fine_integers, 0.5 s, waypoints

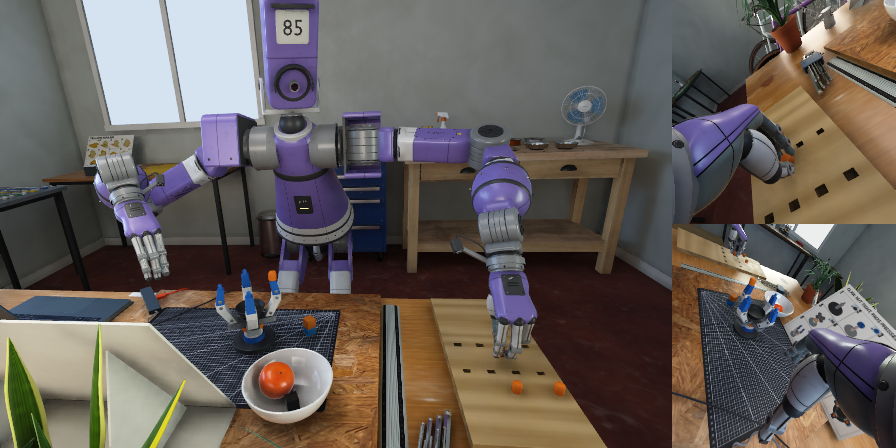R 416 -258 171, 0 -1 -100, 70 71 -1, 96, tips 15 -12 123, 21 106 124, 4 106 125, -13 107 122. L 508 445 47, 0 0 -100, -100 -1 0, 7, tips 15 -35 124, 24 -57 126, 6 -57 125, -10 -40 60. Base. Camera 1081 223 479, -94 -11 -32, -11 99 -4
41636,-25788,17066,11927,29051,-106,9600,1506,-1212,12304,2107,10573,12421,398,10640,12529,-1252,10679,12159,50774,44526,4736,22308,-22100,-69,659,1462,-3503,12411,2439,-5652,12560,573,-5673,12471,-971,-4045,6011,0,0,0

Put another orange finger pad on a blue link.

41641,-25816,17086,11922,29046,53,9600,1492,-1201,12307,2112,10562,12425,393,10631,12533,-1256,10666,12164,50687,35942,9855,22198,-22239,-9,0,1673,-4605,12063,2299,-5074,12370,582,-5324,12301,-971,-4145,5711,16,36,1
